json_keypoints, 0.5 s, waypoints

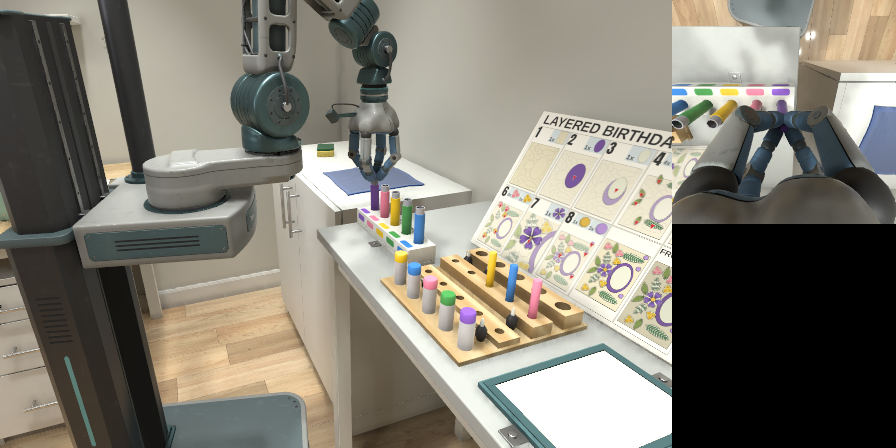R 440 148 127, 0 0 -100, 52 86 0, 8, tips 0 -12 157, 12 0 157, 0 14 158, -15 0 157. Base. Camera 255 -813 406, 9 92 -38, 99 -11 -3
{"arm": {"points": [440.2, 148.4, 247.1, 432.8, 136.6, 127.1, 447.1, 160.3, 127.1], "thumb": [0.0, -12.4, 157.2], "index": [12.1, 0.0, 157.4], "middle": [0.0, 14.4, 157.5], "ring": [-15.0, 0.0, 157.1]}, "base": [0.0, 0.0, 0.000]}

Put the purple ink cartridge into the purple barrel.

{"arm": {"points": [440.0, 148.8, 247.1, 429.3, 130.6, 127.2, 450.7, 166.3, 127.1], "thumb": [0.0, -19.5, 157.3], "index": [19.9, 0.0, 156.9], "middle": [0.0, 20.3, 157.0], "ring": [-19.3, 0.0, 157.4]}, "base": [0.1, 0.0, 0.000]}
